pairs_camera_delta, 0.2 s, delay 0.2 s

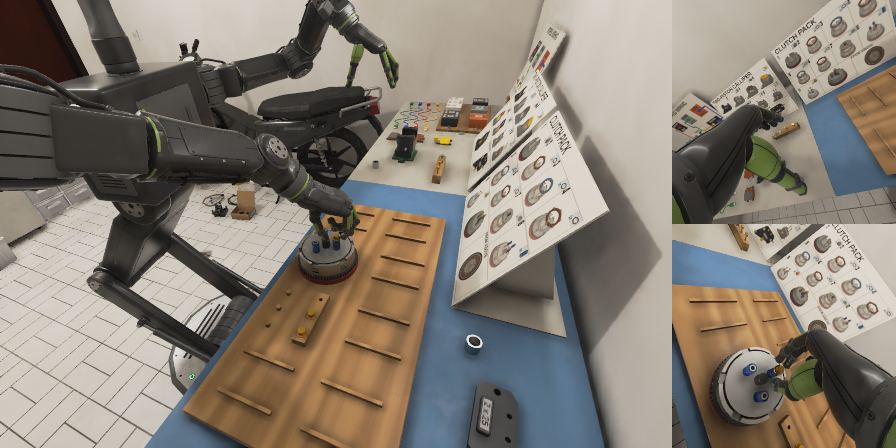R -4 20 636, 8 80 59, 97 -21 15, 23, tips 15 28 125, 24 66 126, 6 65 125, -10 40 66, -21 39 60. L 92 -374 800, 6 80 60, -97 -9 23, 96, tips 15 12 123, 21 -106 124, 4 -106 125, -13 -107 122, -28 -104 102. Base. Camera 505, -7 -80 -60

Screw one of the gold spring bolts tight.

R: position x=+0 y=+0 z=+0 rotation rx=+0.2 ry=+0.3 rz=+0.3 grip=-13 thumb thumb_x=+0 thumb_y=+7 thumb_z=+0 index index_x=+0 index_y=-7 index_z=+0 middle middle_x=+0 middle_y=-6 middle_z=+0 ring ring_x=+0 ring_y=+0 ring_z=+0 little little_x=+0 little_y=+0 little_z=+0 | L: position x=+0 y=+0 z=+0 rotation rx=+0.0 ry=+0.1 rz=-0.1 | base forward=+0 left=+0 turn_left=+0.0
